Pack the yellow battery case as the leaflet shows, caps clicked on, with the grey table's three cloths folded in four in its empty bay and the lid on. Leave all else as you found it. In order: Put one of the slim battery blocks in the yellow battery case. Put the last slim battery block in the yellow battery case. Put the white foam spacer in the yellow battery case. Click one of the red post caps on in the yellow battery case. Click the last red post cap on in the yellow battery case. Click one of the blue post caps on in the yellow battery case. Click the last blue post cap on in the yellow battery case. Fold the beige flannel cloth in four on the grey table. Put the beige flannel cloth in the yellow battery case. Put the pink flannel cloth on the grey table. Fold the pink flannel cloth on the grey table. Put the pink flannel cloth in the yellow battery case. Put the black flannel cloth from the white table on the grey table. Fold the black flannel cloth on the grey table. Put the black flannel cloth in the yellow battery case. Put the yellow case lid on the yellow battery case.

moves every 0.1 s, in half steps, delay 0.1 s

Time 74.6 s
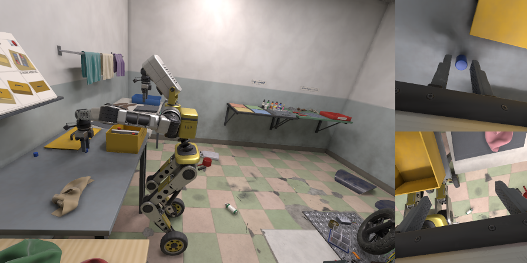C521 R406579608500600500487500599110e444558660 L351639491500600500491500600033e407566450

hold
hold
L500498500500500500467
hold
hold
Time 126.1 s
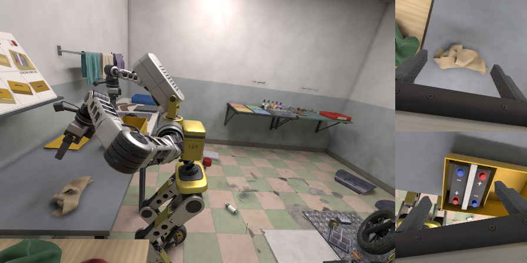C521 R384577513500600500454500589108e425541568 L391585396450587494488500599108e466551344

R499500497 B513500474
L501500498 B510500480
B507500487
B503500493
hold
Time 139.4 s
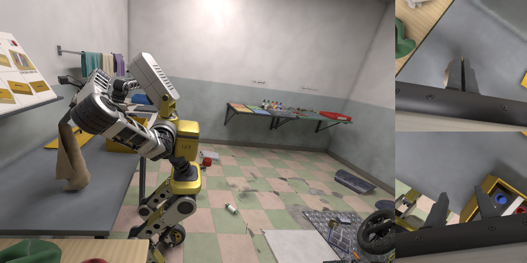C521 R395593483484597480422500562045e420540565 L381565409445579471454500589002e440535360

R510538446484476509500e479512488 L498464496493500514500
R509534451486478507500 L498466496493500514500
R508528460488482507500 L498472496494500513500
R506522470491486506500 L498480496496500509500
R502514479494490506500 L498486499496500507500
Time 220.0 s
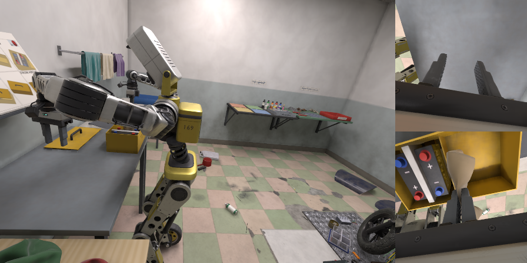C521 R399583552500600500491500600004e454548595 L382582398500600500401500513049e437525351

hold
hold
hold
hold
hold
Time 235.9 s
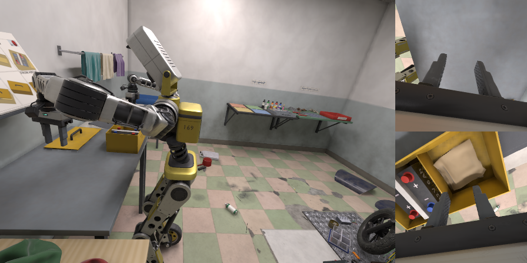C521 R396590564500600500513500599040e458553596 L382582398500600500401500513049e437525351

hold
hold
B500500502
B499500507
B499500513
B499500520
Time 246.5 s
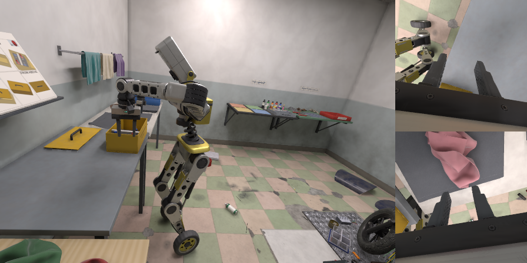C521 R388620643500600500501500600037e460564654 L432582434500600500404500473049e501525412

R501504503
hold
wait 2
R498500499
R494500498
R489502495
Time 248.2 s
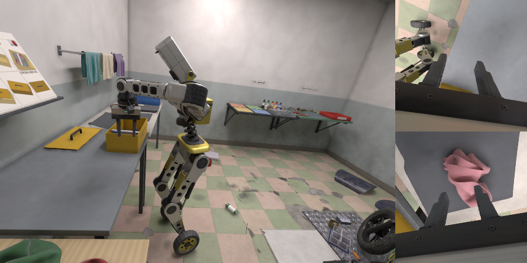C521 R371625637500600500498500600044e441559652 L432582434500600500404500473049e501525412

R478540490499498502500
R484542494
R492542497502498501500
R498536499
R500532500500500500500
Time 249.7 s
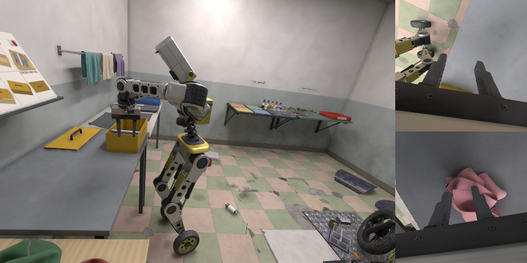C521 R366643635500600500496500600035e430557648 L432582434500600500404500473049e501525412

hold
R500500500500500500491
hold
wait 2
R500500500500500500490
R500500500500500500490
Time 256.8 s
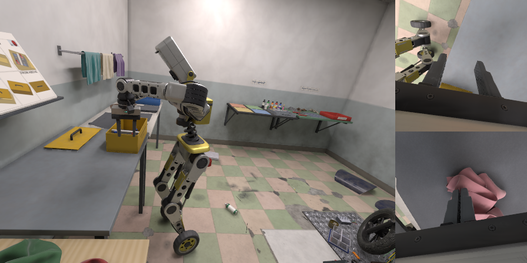C521 R366642635500600500496500600002e430557648 L432582434500600500404500473049e501525412

R501480503500502500500
R502474504
R503468502
R505462503500502500500
R504458505
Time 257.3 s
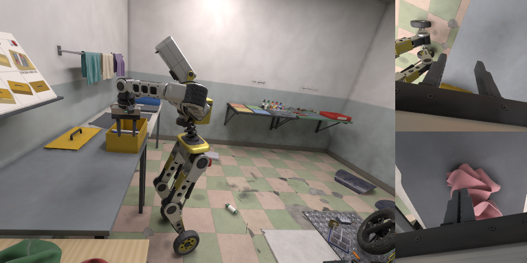C521 R367636635500600500497500600002e434557650 L432582434500600500404500473049e501525412

R504452505500502500500
R504446505500504500500
R507442504500504500500e518510505
R506438502499502502500
R506436502499502502500
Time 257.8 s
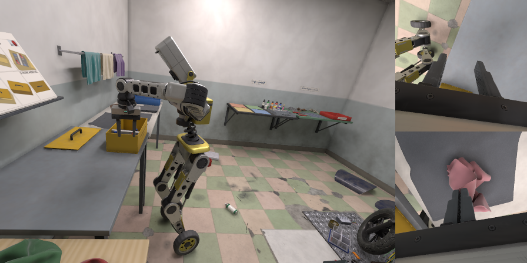C521 R368621637499600500500500600002e439558651 L432582434500600500404500473049e501525412

R507436497501502503500
R505436496501502506500
R504436493501502506500
R504436491501502506500
R503434488500502507500
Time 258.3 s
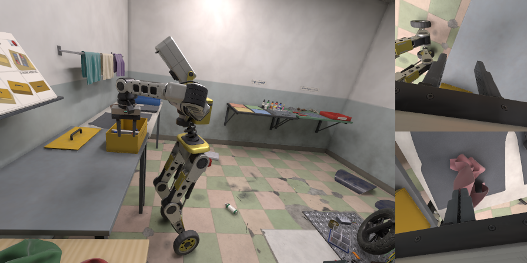C521 R370603636495600500502500600002e442559652 L432582434500600500404500473049e501525412

R505434489500502507500e498506499
R504436491500500507500e492506497
R502436489500500507500
R503438488501502506500
R505440489499502504500
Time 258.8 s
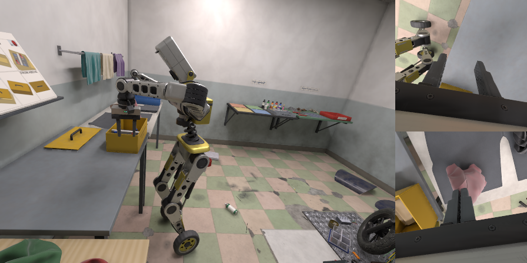C521 R371585633488599500503500600002e441559652 L432582434500600500404500473049e501525412

R504444491498502506500
R503450492501500506500
R502456494501500506500e491486499
R502462494e497478501 Le499498502
R503468495501500503500e502476501 Le499500502
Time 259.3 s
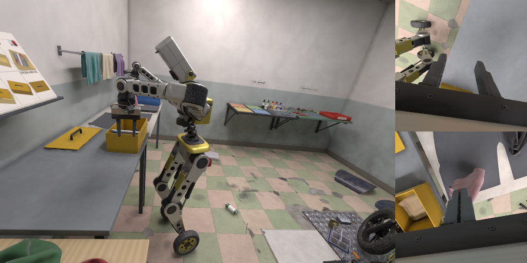C521 R372570630482598501504500600002e437557651 L432582434500600500404500473049e501525412

R502472497501500503500e501480498
R501476496e502484501 Le502496501
R501484496499502502500e503486499
R501490498e503492499
R500492500501500503500
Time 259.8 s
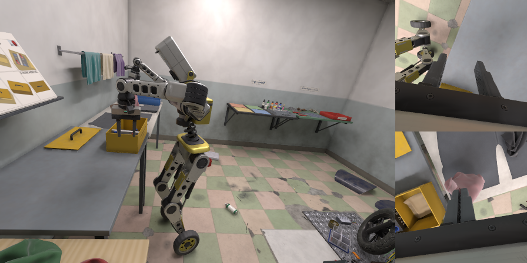C521 R372563629480598501505500600002e438551651 L432582434500600500404500473049e501524413

hold
hold
R500500500
hold
hold
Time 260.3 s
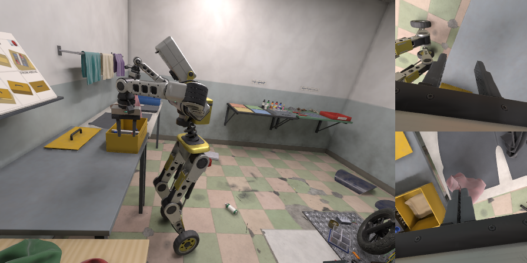C521 R372562629479598501505500600002e438551651 L432582434500600500404500473049e501524413

hold
hold
hold
hold
hold
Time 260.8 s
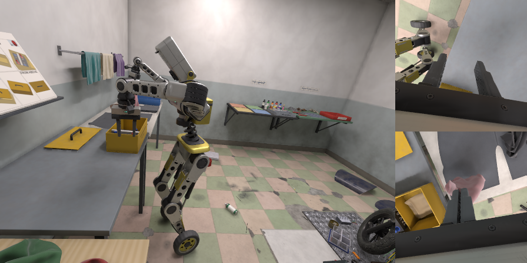C521 R372562629479598501505500600002e438551651 L432582434500600500404500473049e501524413

hold
hold
hold
hold
hold
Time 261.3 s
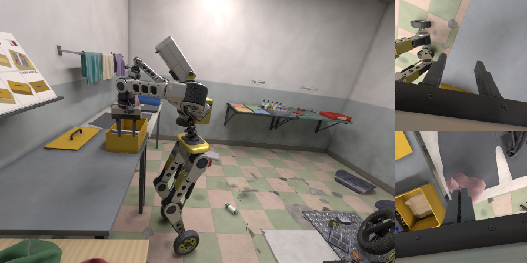C521 R372562629479598501505500600002e438551651 L432582434500600500404500473049e501524413

hold
hold
hold
hold
hold
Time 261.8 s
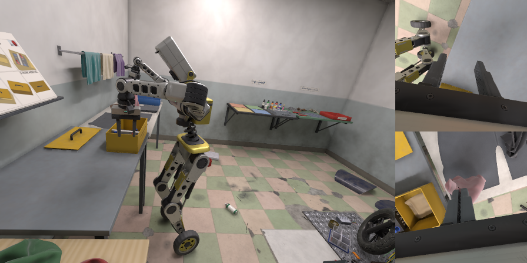C521 R372562629479598501505500600002e438551651 L432582434500600500404500473049e501524413

hold
hold
hold
hold
hold
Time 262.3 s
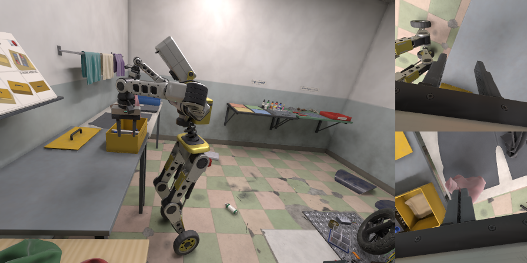C521 R372562629479598501505500600002e438551651 L432582434500600500404500473049e501524413

hold
hold
hold
hold
hold
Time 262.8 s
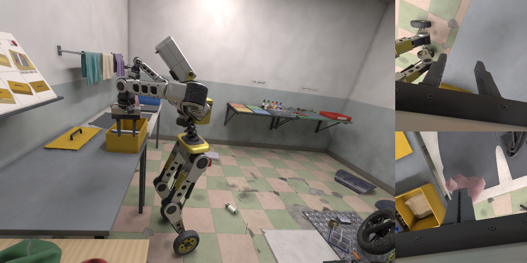C521 R372562629479598501505500600002e438551651 L432582434500600500404500473049e501524413

hold
hold
hold
hold
hold
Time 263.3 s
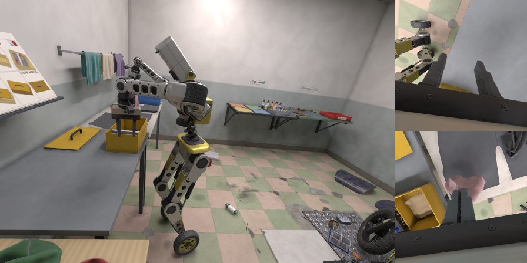C521 R372562629479598501505500600002e438551651 L432582434500600500404500473049e501524413

hold
hold
hold
hold
hold
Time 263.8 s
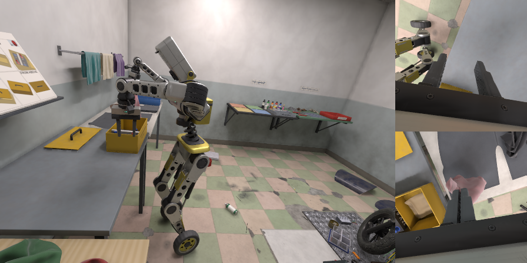C521 R372562629479598501505500600002e438551651 L432582434500600500404500473049e501524413

R498500499
R497500498
R492500497
R489500495501500503500
R484500492 L498500499502500501500
R481500489499500504500 L499502497
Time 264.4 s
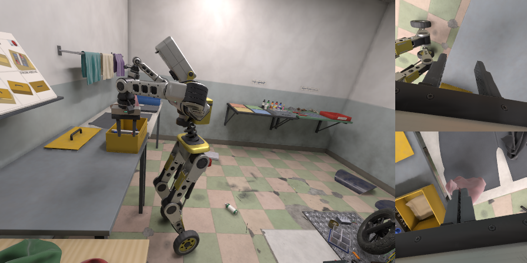C521 R370562628478597501505500600002e437551651 L432582434500600500404500473049e501524413

R476500486499502504500 L499502497503500499500
R473500487501502506500 L499502497
R468500483500500507500 L497500498502500501500
R465500481500500507500 L497500498503500502500
R461500479502502508500 L499502497
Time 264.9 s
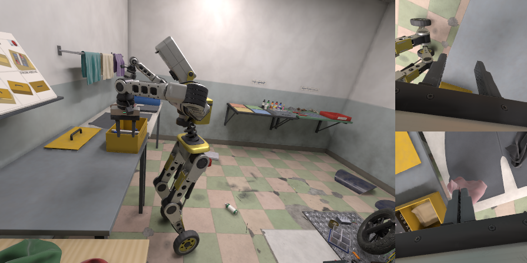C521 R363562624473596501506500600002e432551649 L432582433499600502404500473049e502525412

R457500478501502510500 L498502496502498501500
R452500475501502510500 L498502496504498501500
R449500473501502510500 L498502496504500501500
R446498469501500510500 L496502495503500502500
R449498465501500510500 L496502495505500503500
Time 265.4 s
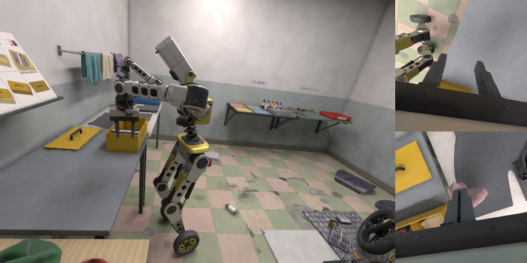C521 R350562617465593503507500600002e423552644 L431583432498600506404500472049e502526412

R456498458501498510500 L497504493508500503500
R462496448501494510500 L496506492509498501500
R475494440501490506500 L496508492509498501500
R485492432501488503500 L497508491509500504500
R493490428499488502500 L495510489511498505500
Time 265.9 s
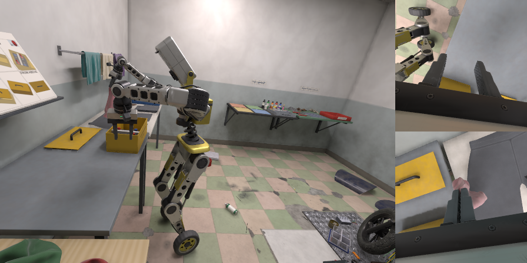C521 R339561603458591501502500600002e412553637 L430584430496599513404500472049e503529411

R500490425499486502500 L495510489512498503500
R501490423500486500500e472490467 L495508489512500503500
R502492425500486500500 L493508488511500505500
R504492426498486499500 L493510488511498505500
R507494425499488497500 L493510488511498502500
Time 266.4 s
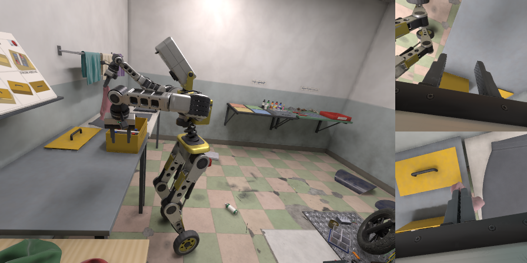C521 R339558584458590496490500599002e404551628 L429586427492597523404500471049e505533409

R507494425499488497500e476488464 L491510489511498502500
R510494425497490498500e481482468 L489508488511500505500
R511494426497490498500e480480465 L492510487511500505500
R511494426499490497500e479480459 L493510486509498504500
R511494426499490497500e480482458 L490508486509498504500
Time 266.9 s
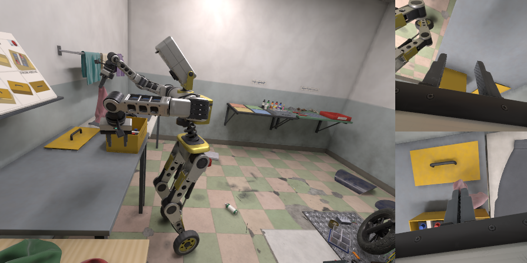C521 R342556561461592490478502598002e397548617 L426589424489593534405499470049e505536408

R511494426498490496500e485480461 L490508486511500502500
R511494426497490498500e486474459 L490510486511500502500
R511494426498490499500 L490510486511498505500
R511494426499490497500 L492508487511498505500
R513494427498490496500 L492508487509500504500
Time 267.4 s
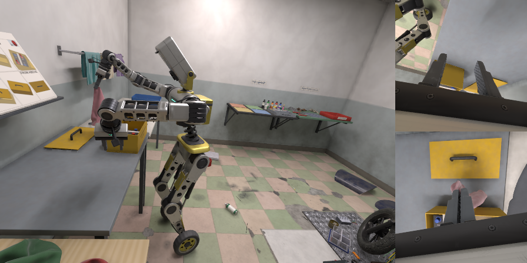C521 R345555540465592485469503595002e392542605 L423592420485589544405499468049e503539408

R513494427497490498500 L490510486509500504500
R511494426498490499500 L489508488511498502500
R512494424499490497500 L490508486511498502500
R512494424498490496500 L492510487511500505497
R511494426497490498500 L492510487511500505500
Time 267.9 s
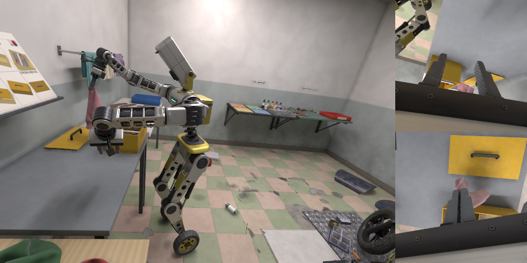C521 R348553520469593481461506592002e389539589 L421594416482583552405500468047e500541408

R513496427498490499500 L490508486509498504500
R516496429499490497500 L490508486509498504500
R521496432499490497500 L491510489511500502500
R531498439501490496500 L491512492511500502500
R541500443501492496500 L493512493508498503500
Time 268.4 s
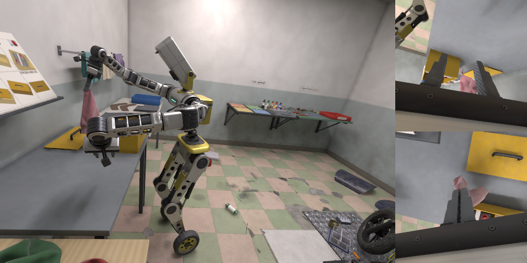C521 R353552500474594477452508587002e390536573 L418597412479577560406500467046e496545408

R551500450502492494500 L492512494508498503500
R556502456503492495500 L492512497508498503500
R556504460503492495500 L492514497508498503500
R556504463504492493500 L493512496507498504500
R553502464504492493500 L495512497505498503500
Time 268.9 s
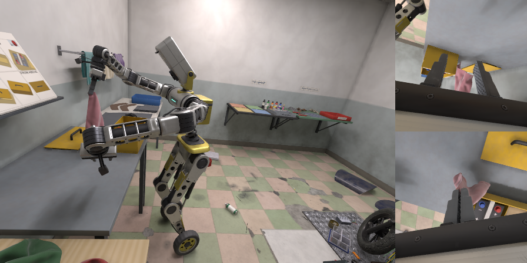C521 R368553487481596478446508584002e392534562 L416601411476571566406500465046e493549408

R549504466503494495500 L494510498506500502500
R544504470503494495500e513484480 L494510498506500502500
R539502474502494494500e513478485 L494510498503498502500
R537500477502496494500e512486482 L497508498503498502500
R534502477502496497500 L497508498504498501500
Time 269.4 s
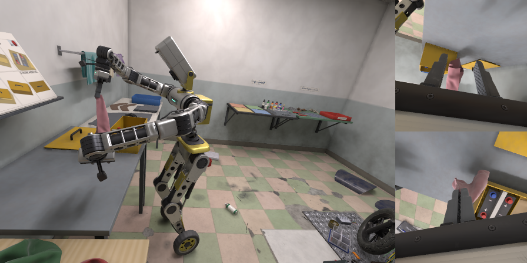C521 R380554478487597480442509581002e396531554 L415603411473568569407499464046e490552408

R529502478502496497500 L496508499504500501500
R527502482502496497500 L496506499
R522502486 L497504498502500501500
R519500486501498498500 L498504499502498501500
R517500490 L498504499502498501500
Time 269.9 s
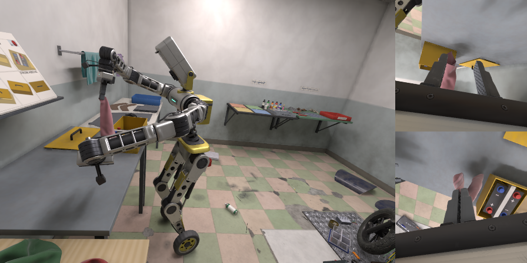C521 R387554473490598482440508579002e398530549 L414605410473565571407500464046e488554409

R512500493501498498500
R508500496 L499502502502500501500
R505500496
hold
hold
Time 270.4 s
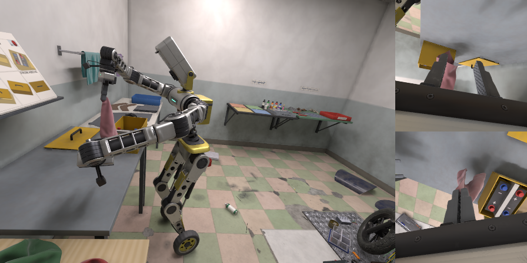C521 R390554471491598483439508579002e400530547 L413606410472564571407499463046e488554409

hold
hold
hold
hold
hold
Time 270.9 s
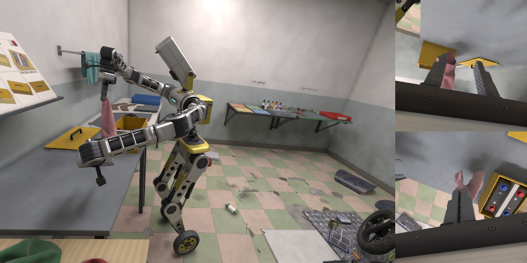C521 R390554471491598483439508579002e400530547 L413606410472564571407499463046e488554409

hold
hold
hold
hold
hold
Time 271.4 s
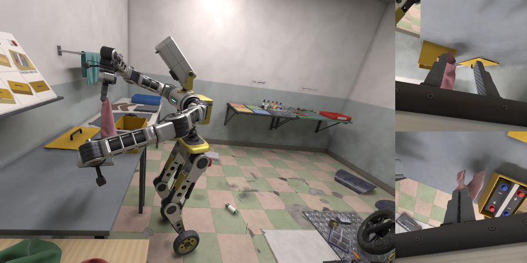C521 R390554471491598483439508579002e400530547 L413606410472564571407499463046e488554409

hold
hold
hold
hold
hold
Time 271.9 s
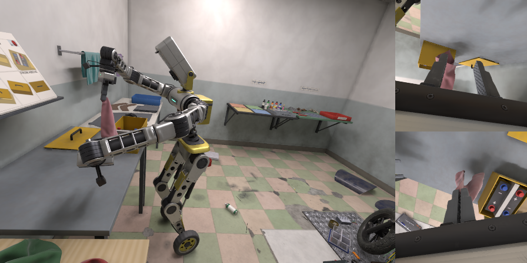C521 R390554471491598483439508579002e400530547 L413606410472564571407499463046e488554409

hold
hold
hold
hold
hold
